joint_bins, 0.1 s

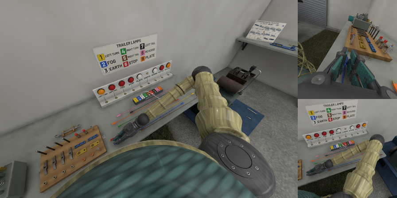R joints 81 45 53 128 32 -9 22, 423 61 44, -12 93 -34, 99 13 -1, 11. Torso joints 701. Base. Head -26 49. Camera 120 -35 747, 59 -29 -76, -44 -90 0

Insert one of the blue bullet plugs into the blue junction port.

143 128 118 129 130 123 137 1 128 128 128 128 128 128
